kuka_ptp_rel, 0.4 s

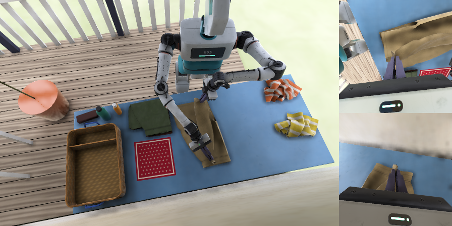R joints 77 13 -91 51 -95 28 18, 738 15 61, 58 51 -63, 44 -85 -29, 5. L joints 106 21 -96 111 103 -71 8, 371 -27 160, 3 -23 -97, 99 16 0, 5. Torso joints 328. Base. Camera 914 -218 1296, -37 -2 -93, 1 100 -3

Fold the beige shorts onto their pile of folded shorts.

R: PTP_REL {A1 -2.96, A2 0.13, A3 2.97, A4 -3.03, A5 5.12, A6 -0.51, A7 -9.23}
R: GRIP(0.0)
L: PTP_REL {A1 -1.58, A2 -4.33, A3 -2.29, A4 -3.29, A5 -2.10, A6 2.54, A7 0.78}
L: GRIP(0.0)
